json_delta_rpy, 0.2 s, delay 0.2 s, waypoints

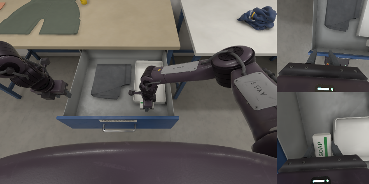R 447 -49 93, 0 0 -100, 100 0 0, 52. L 405 340 302, 18 0 -98, 0 -100 0, 40. Base. Head 0 60. Camera 122 2 832, 49 0 -87, 0 -100 0

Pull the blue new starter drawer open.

{"right": {"position": {"x": -0.6, "y": -0.1, "z": -8.7}, "rotation": {"roll": -0.1, "pitch": -0.4, "yaw": -0.7}, "grip": 0.36}, "left": {"position": {"x": -0.2, "y": 0.2, "z": 0.0}, "rotation": {"roll": 0.1, "pitch": -0.1, "yaw": -0.1}}, "base": {"forward": 0.4, "left": 0.0, "turn_left": 0.0}, "head": {"pan": 0.0, "tilt": -0.1}}
